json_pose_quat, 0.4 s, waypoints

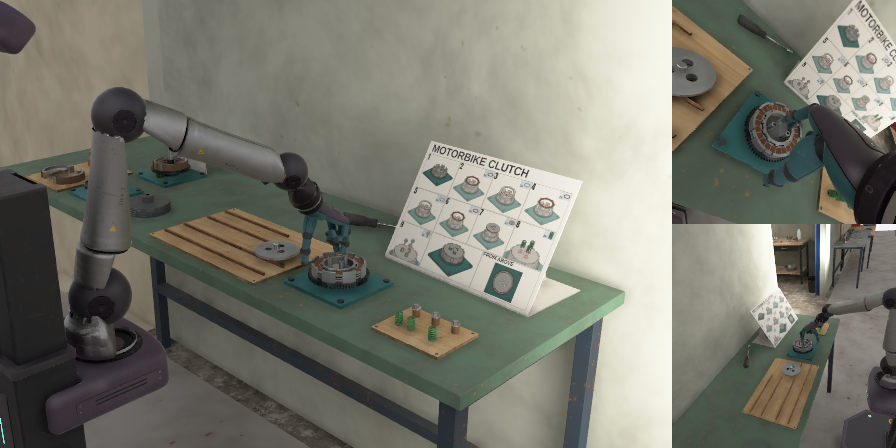R 523 -128 86, -3 0 -100, 100 0 -3, 89, tips 15 -5 124, 24 98 127, 6 98 125, -10 40 66, -21 39 60. Base. Camera -635 -1314 787, 66 66 -36, 70 -71 0
{"arm": {"position": [0.523, -0.128, 0.086], "rotation": [0.012, -0.707, -0.707, 0.012], "gripper": 0.089, "thumb": [0.015, -0.005, 0.124], "index": [0.024, 0.098, 0.127], "middle": [0.006, 0.098, 0.125], "ring": [-0.010, 0.040, 0.066], "little": [-0.021, 0.039, 0.060]}, "base": [0.000, 0.000, 0.000]}

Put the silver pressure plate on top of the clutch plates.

{"arm": {"position": [0.542, -0.051, 0.081], "rotation": [0.007, -0.656, -0.754, 0.008], "gripper": 0.056, "thumb": [0.015, 0.014, 0.125], "index": [0.023, 0.083, 0.126], "middle": [0.006, 0.080, 0.125]}}
